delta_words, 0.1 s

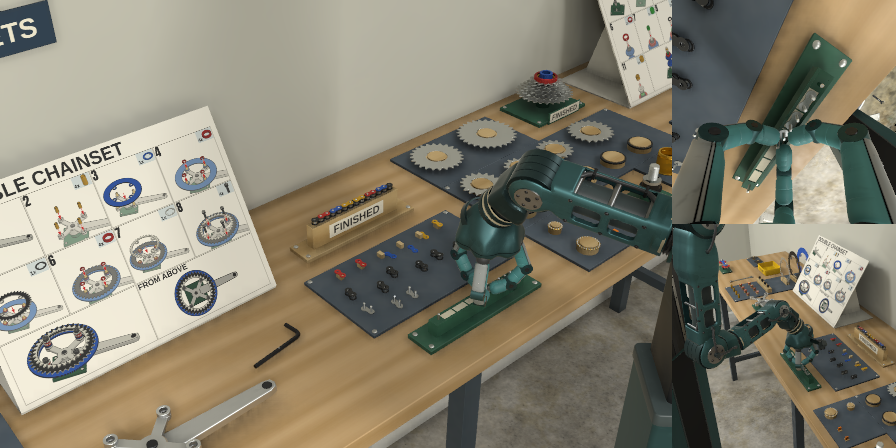R 199 820 1012, 0 100 0, 62 0 -78, 12, tips 0 -14 136, 12 7 136, -12 7 136. Base. Camera 843, -2 56 83, 100 3 0

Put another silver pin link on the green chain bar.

R right 0 open 1t500499500i501500500m499500500 B500500500
